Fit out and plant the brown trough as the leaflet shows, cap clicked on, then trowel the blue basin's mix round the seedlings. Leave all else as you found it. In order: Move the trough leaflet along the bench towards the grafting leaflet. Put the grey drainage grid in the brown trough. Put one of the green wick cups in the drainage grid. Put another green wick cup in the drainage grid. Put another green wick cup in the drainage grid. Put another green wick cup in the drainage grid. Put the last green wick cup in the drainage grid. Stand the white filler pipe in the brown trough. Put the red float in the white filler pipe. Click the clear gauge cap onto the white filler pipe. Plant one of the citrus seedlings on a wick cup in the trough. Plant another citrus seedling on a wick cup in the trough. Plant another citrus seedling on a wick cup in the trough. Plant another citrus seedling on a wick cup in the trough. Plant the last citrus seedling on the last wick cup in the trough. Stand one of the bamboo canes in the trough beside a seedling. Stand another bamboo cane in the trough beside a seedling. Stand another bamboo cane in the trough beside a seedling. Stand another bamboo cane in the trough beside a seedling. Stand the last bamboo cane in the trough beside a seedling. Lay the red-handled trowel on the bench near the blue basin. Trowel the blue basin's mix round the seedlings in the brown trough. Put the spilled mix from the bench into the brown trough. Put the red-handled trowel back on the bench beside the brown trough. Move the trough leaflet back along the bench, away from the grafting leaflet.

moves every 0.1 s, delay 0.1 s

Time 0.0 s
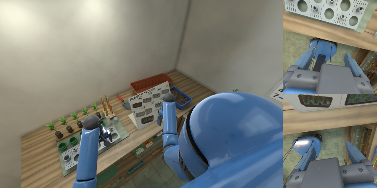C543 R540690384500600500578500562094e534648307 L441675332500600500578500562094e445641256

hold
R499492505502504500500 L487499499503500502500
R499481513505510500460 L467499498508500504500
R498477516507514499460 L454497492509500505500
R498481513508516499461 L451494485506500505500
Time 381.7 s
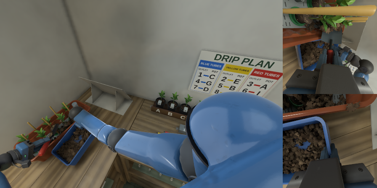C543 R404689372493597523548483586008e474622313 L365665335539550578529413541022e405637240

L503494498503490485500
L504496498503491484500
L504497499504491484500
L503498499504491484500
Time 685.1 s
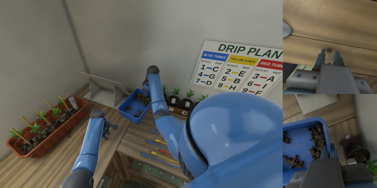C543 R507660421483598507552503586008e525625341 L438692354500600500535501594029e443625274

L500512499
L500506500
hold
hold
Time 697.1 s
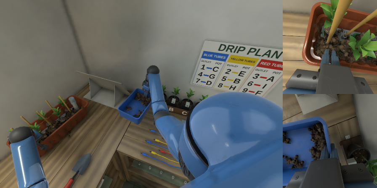C543 R507660421483598507552503586008e525625341 L344669332456587524548500588009e415635254

hold
hold
hold
hold
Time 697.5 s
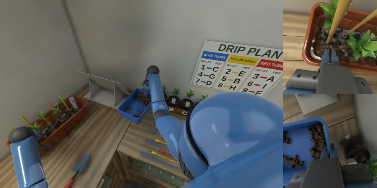C543 R507660421483598507552503586008e525625341 L344669332456587524548500588009e415635254

hold
hold
hold
hold
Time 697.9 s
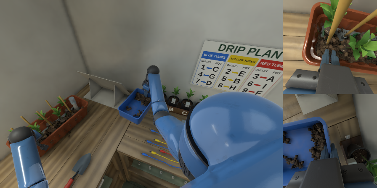C543 R507660421483598507552503586008e525625341 L344669332456587524548500588009e415635254

hold
hold
hold
hold
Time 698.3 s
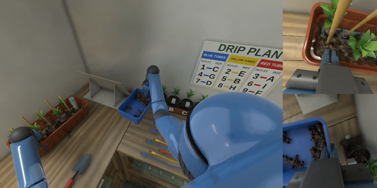C543 R507660421483598507552503586008e525625341 L344669332456587524548500588009e415635254

hold
hold
hold
hold
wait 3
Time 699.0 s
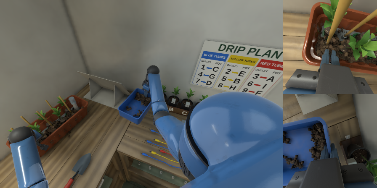C543 R507660421483598507552503586008e525625341 L344669332456587524548500588009e415635254

hold
hold
hold
hold
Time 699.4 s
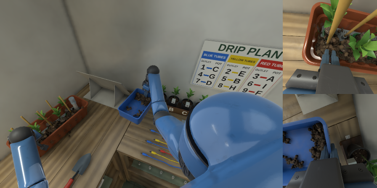C543 R507660421483598507552503586008e525625341 L344669332456587524548500588009e415635254

hold
hold
hold
hold
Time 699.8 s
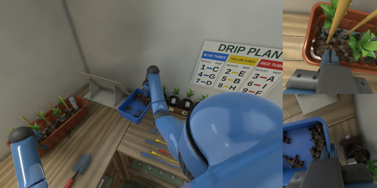C543 R507660421483598507552503586008e525625341 L344669332456587524548500588009e415635254

hold
hold
hold
hold
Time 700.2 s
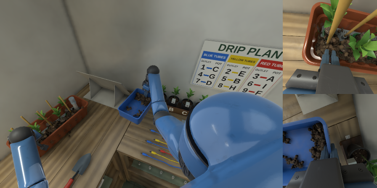C543 R507660421483598507552503586008e525625341 L344669332456587524548500588009e415635254

hold
hold
hold
R487499488499505501500 L500500499500501501517
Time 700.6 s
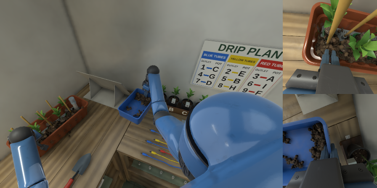C543 R507660421483598507552503586008e525625341 L344669332456587524548500588009e415635254

R474499476499511501500
R470502473499515501500 L500500499500500500500
R472502476499517501500 L500496499
R474503478498518501500 L500478500
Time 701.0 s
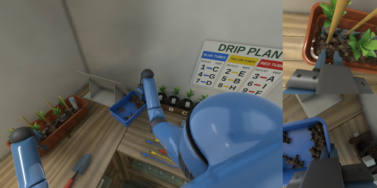C543 R496661412484598510567503574008e521631334 L344669332456587524549500587026e415635254

R476504479498518501500 L501459499500501501500
R478505479499517501500 L503453492501502502500
R478505478499517501500 L505454485502503503500
R478504476499518501500 L507454483502504504500
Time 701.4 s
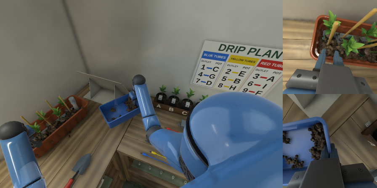C543 R486663403487598513585504553008e516637326 L345652329455585526550500586026e414634254

R478504475500517501500 L510454486503505505500
R478506475500517501500 L514455489504506506500
R478507474499517501500 L517455491505506507500
R479507473499517501500 L518457487505506507500
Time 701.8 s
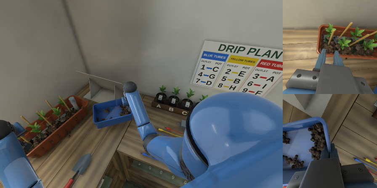C543 R476666392492598517596503527008e512641318 L350632324450579535558500582026e415635253

R479508472500517502500 L519460482504507507500
R478510472500518502500 L520461478505508507500
R477512471500518501500 L520463476506508507500
R477515471500517501500 L522467475507509508500
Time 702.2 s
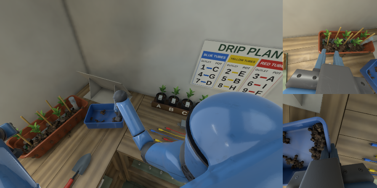C543 R466671380496598518600504499008e509645309 L359614316447570547566500575026e417637251

R477519472500517502500 L524474474508510509500
R478523474500516502500 L525486473509510509500
R480524477500514502500 L523496474509509507500
R488523484500509502500 L514500484505505504500
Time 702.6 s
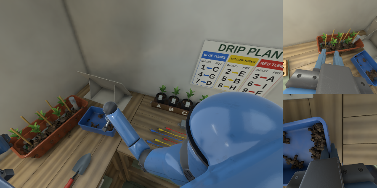C543 R456681368501598519596504473008e507647301 L369605304446556563577500564026e421643242

R494521492
R498519499500501501500 L501501501
R500515501
R500507500
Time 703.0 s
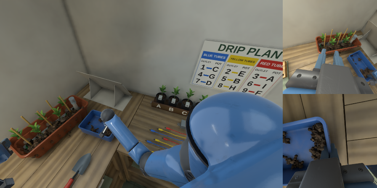C543 R453690365502598519594504467008e508648298 L371605302447553566578501562026e424646237

hold
hold
hold
hold
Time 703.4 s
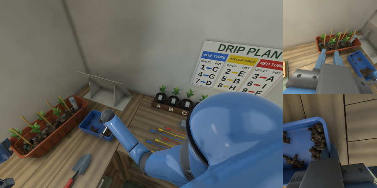C543 R453691365502598520594505467008e508648299 L371605302447553566578501562026e424646237

hold
hold
hold
hold
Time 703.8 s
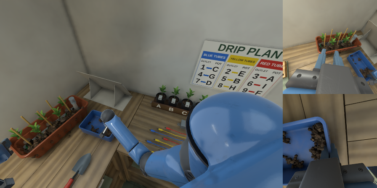C543 R453691365502598520594505467008e508648299 L371605302447553566578501562026e424646237

hold
hold
hold
hold
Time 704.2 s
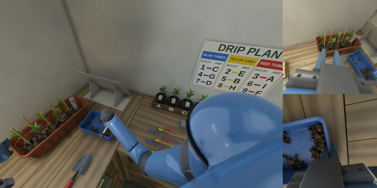C543 R453691365502598519594505467008e508648299 L371605302447553566578501562026e424646237

hold
hold
hold
hold
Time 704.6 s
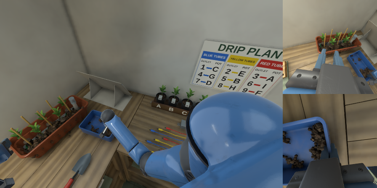C543 R453691365502598519594505467008e508648299 L371605302447553566578501562026e424646237

hold
hold
hold
hold
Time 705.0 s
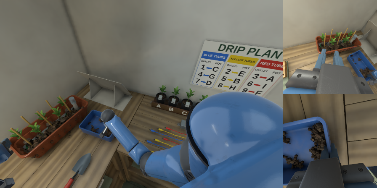C543 R453691365502598519594505467008e508648299 L371605302447553566578501562026e424646237

hold
hold
hold
R500503499500500500516
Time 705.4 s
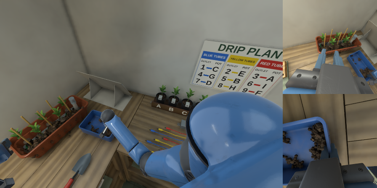C543 R453691365502598519594505467008e508648299 L371605302447553566578501562026e424646237

hold
hold
L499500501
hold
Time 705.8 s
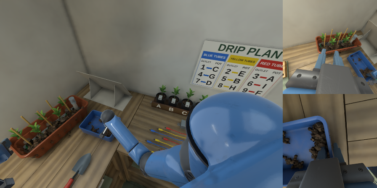C543 R453691365502598519594504467024e508648298 L371605302447553566578501562026e424646237

R501488500
R501473499
R499465499
R498463499501498500500
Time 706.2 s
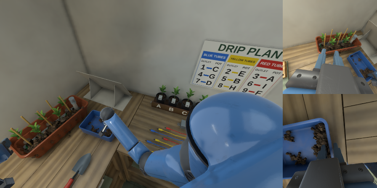C543 R453684365502598520594505467024e507648299 L371605302447553566578501562026e424646237

R495471496502493500500
R492484492502487500500
R491492490503483499500
R490494489504482499500
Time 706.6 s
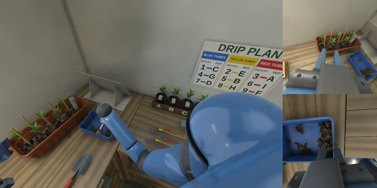C543 R451673362499597523598506481024e505647299 L371605302447553566578501562026e424646237

R489494488503482500500
R490494488502482500500
R490495488502482499500
R490495488502482499522
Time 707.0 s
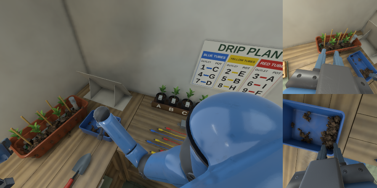C543 R446671357492596526599505510024e506648296 L371605302447553566578501562026e424646237

R490493487502482500500
R491493487502482500500
R491494487502482500500
R490495488502482500500
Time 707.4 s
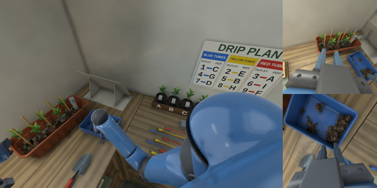C543 R442668352486595526593504537024e507649294 L371605302447553566578501562026e424646237

R490495488502482500500
R490495489502482500500
R490495489501482500500
R490496489501482501500
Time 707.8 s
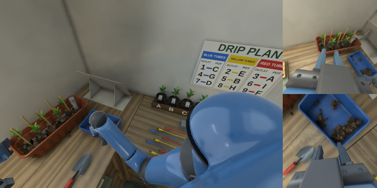C543 R437666346479595524579502562046e507649292 L371605302447553566578501562026e424646237

R490496489501482502500
R491497489501482501500
R490497489502482501500
R490497489502482502500
